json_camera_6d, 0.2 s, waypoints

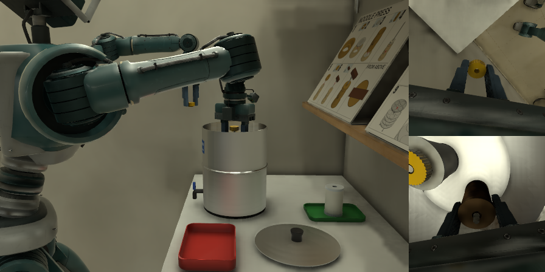R 90 23 1029, 1 98 20, 82 11 -56, 51. L -49 -121 1250, 1 98 20, -85 12 -51, 29. Base. Camera 448, -2 -98 -20
{"right": {"position": [0.090, 0.023, 1.029], "rotation": [0.573, -0.171, 0.801, 0.819, 0.107, -0.563], "gripper": 0.051}, "left": {"position": [-0.049, -0.121, 1.250], "rotation": [0.528, 0.165, -0.833, -0.849, 0.118, -0.514], "gripper": 0.029}, "base": [0.000, 0.000, 0.000]}

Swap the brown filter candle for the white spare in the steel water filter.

{"right": {"position": [0.089, -0.041, 1.016], "rotation": [0.581, -0.169, 0.796, 0.814, 0.109, -0.570], "gripper": 0.039}, "left": {"position": [-0.049, -0.121, 1.250], "rotation": [0.524, 0.163, -0.836, -0.851, 0.116, -0.512], "gripper": 0.017}, "base": [0.000, 0.000, 0.000]}
